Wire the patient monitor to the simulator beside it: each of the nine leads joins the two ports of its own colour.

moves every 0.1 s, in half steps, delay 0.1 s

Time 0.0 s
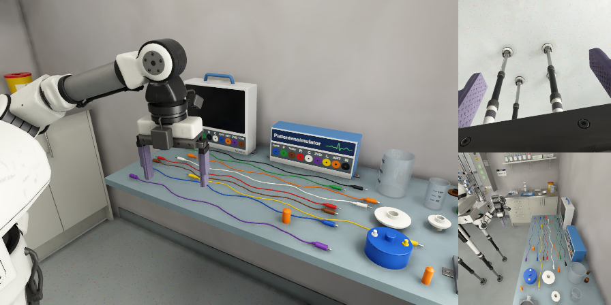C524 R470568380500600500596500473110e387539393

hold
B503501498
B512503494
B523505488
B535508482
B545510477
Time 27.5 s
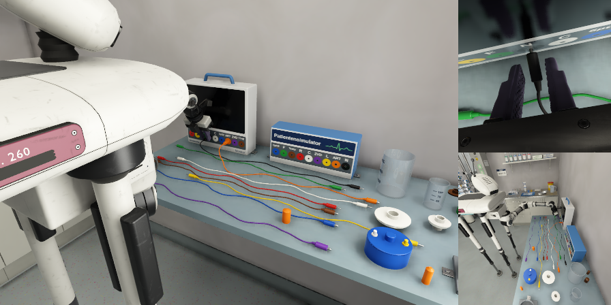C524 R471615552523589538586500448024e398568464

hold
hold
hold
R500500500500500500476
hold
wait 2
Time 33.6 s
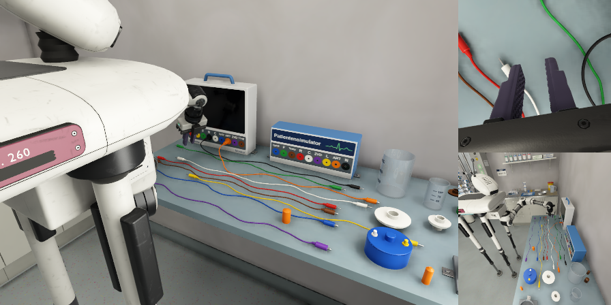C524 R453613530474591532577500564024e396556459

R484524476500466500500e503500502
R483522478500466500500e501506503
R485520479500468500500e501506503
R491514485500478500500
R495508490500488500500
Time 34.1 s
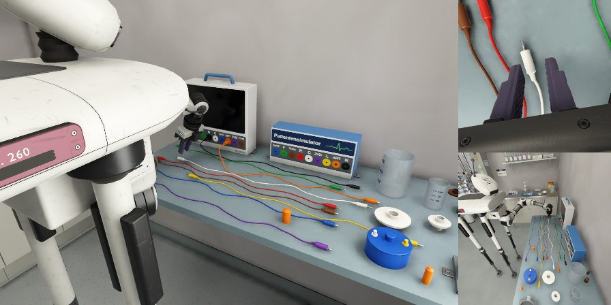C524 R449618525466591523555500583024e396556459

R498504496500494500500
hold
hold
R500500500
R499502502
R493512503
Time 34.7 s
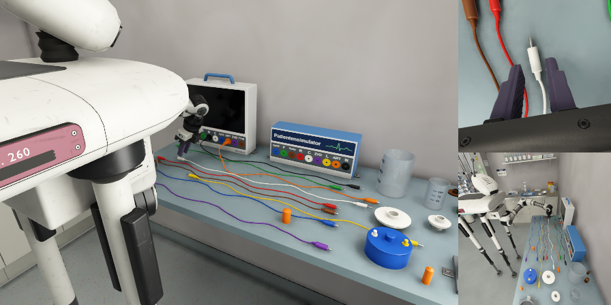C524 R448620524464591521550500586024e396557459

R487520506
R490522505500498500500
R493520503
R497520501
R500518500
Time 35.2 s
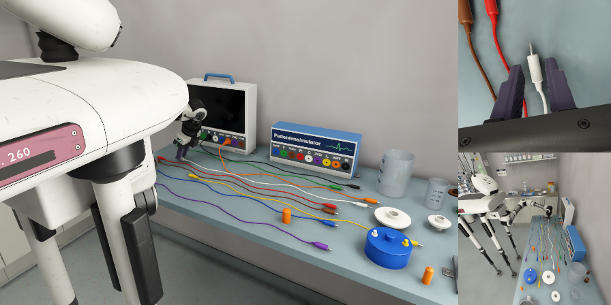C524 R446625525464591520549500587024e395560460

hold
hold
R500500500498500499476
hold
R500500500500500500500
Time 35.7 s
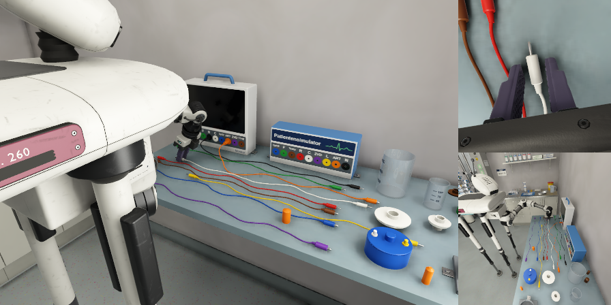C524 R446627525465591520549500587024e395561460

R500500500
hold
hold
hold
hold
R502474501500508500500e498478492
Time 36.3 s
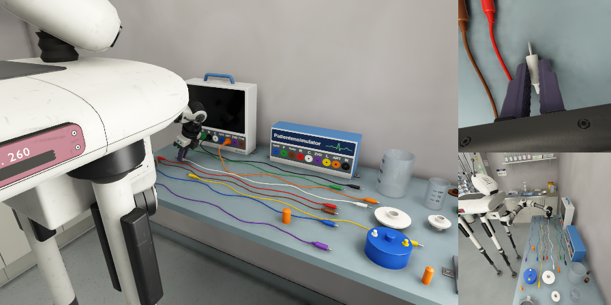C524 R446626525464591520549500587011e395561460

R503450502500518500500
R510448506500526500500
R516460512500532500500
R520470517500536500500
R523476517500536500500
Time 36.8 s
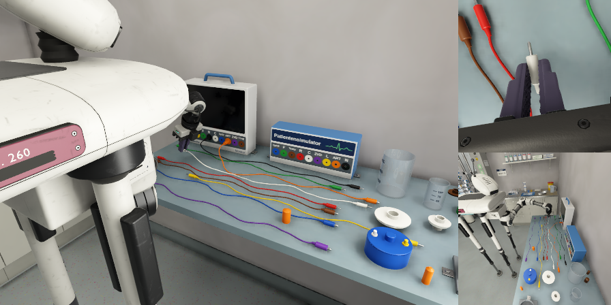C524 R449615527471591529570500571011e394556457

R524478515500534500500e499492497
R524480515500534500500e499492497
R524482515500536500500e498496496
R524486515500536500500
R524490515500536500500
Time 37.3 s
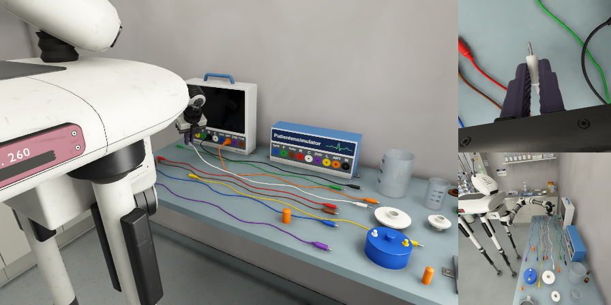C524 R456610531482591537590500544011e394555457

R524496515500536500500
R522500514500534500500
R522500514500534500500e496506500
R525500513500536500500
R525502513500536500500
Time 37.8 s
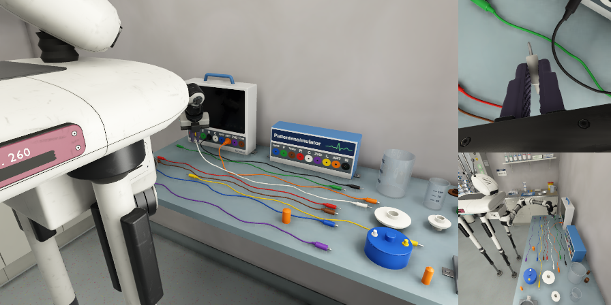C524 R462609535495591541599501512011e393557458

R525508513500536500500
R523510512500536500500
R523512512498534499500
R525514513498534499500e503518507
R525516513500536500500e505518508
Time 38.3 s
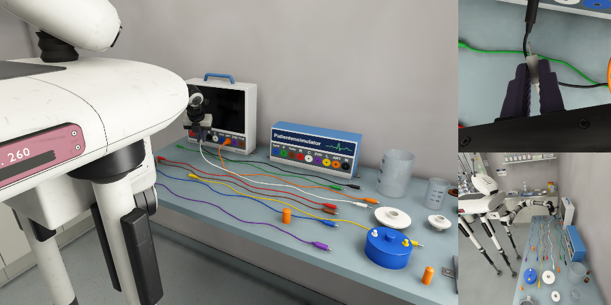C524 R469612539509591539598500478011e394563460

R523514512500536500500e503520507
R523512512500532500500e506520509
R524512515501530498500e511520512
R521508520500524500500
R517502522500516500500
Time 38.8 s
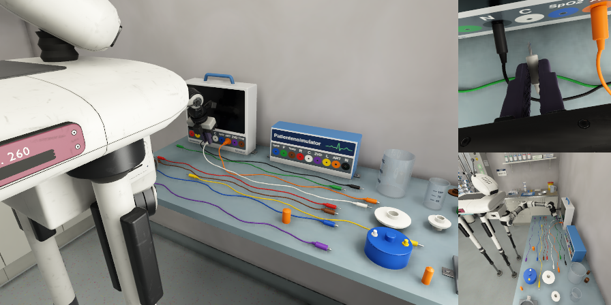C524 R475615543520591535587500451011e397568462

R512500515
hold
hold
hold
hold
R501498503
